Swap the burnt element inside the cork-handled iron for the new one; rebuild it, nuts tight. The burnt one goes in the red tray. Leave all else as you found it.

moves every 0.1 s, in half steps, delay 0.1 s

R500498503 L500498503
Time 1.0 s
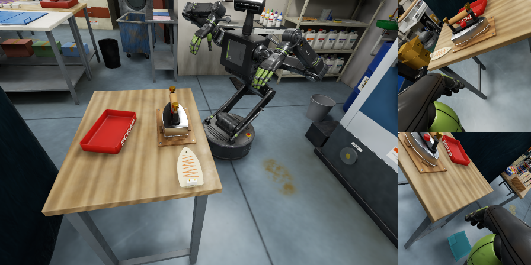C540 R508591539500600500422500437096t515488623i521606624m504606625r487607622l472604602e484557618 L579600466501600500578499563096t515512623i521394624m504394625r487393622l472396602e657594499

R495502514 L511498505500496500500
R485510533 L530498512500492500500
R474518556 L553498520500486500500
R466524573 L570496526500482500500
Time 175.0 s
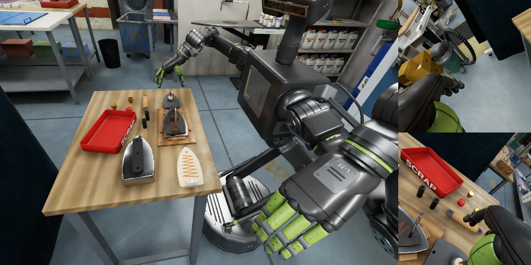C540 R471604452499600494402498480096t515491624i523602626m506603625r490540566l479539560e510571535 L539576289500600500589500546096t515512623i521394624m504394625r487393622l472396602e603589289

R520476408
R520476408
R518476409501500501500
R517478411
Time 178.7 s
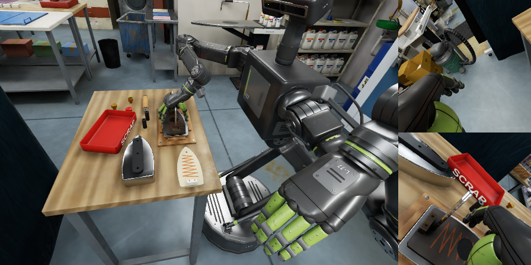C540 R479628418499600497402498480090t515494625i523599626m506599626r490540566l478539560e483575499 L539577289500600500589500546096t515512623i521394624m504394625r487393622l472396602e603589289

hold
hold
R500504503t500505500i500495500m500494500
Rt500511500i500489500m500488500
Rt500512500i500489500m500498500
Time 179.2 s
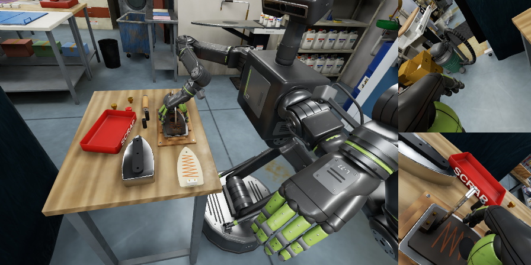C540 R479629418499600497402498480087t515495624i523596626m506599625r490540566l478539560e483575499 L539577289500600500589500546096t515512623i521394624m504394625r487393622l472396602e603589289

Rt500506500i500501500
Rt501513502i500495501m500494500r500500498l501500498
Rt502526501i499487501m500486500r500500497l501500497
Rt502537499i499480501m500480499r500500497
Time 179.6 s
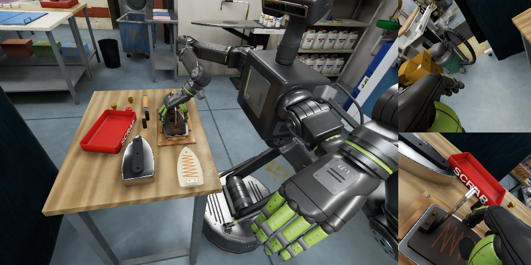C540 R479629418498600497402498480083t515498624i524594626m506598625r490540565l479539559e483576499 L539577289500600500589500546096t515512623i521394624m504394625r487393622l472396602e603589289

Rr500500497l501500497
Rt502537498i499483500m500481499r500500497
Ri499483500r500500497l501500498
Rr500500497l500500498
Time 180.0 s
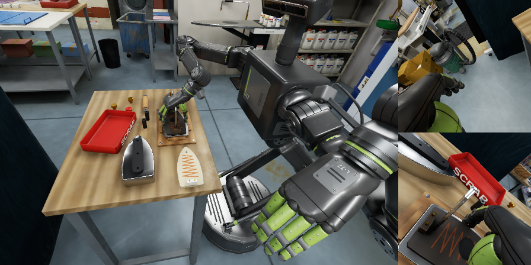C540 R479629418498600497402498480082t514499625i524593626m506598625r490540561l479539555e483576499 L539577289500600500589500546096t515512623i521394624m504394625r487393622l472396602e603589289

hold
Rr500501497l500500498
hold
hold
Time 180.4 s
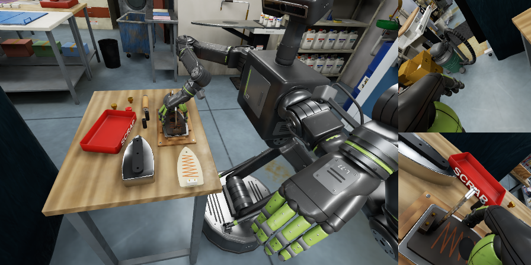C540 R479629418498600497402498480082t514499625i524593626m506598625r490540558l479539553e483576499 L539577289500600500589500546096t515512623i521394624m504394625r487393622l472396602e603589289

Rr500501499l500501499
hold
hold
R500502503r499501499l500501499
R500500503
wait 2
R500494503
R501488501
R501482501
